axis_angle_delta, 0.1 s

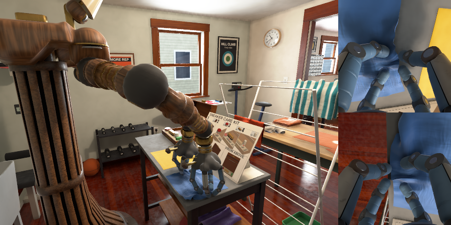R 467 -567 21, -1 -17 -99, 75 65 -12, 36, tips 0 -22 179, 33 -5 178, -5 33 178, -25 0 179. L 478 -360 22, 1 16 -99, -67 74 11, 36, tips 0 23 179, 31 4 179, -4 -33 179, -23 0 179. Base. Camera -6 -1088 539, 47 86 -22, 87 -49 -3

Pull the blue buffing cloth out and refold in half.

right position: -0.1 0.1 -0.5; rotation: -0.91 0.40 -0.12 0.4; gripper: 2.7; thumb: 0.0 0.5 0.0; index: -0.3 0.6 0.0; middle: 0.5 -0.3 0.0; ring: 0.6 0.0 0.0
left position: 0.0 -0.1 -0.5; rotation: 0.99 0.14 -0.05 0.5; gripper: 2.7; thumb: 0.0 -0.5 0.0; index: -0.5 -0.4 0.0; middle: 0.4 0.5 0.0; ring: 0.6 0.0 0.0
base: 0.0 0.0 0.0
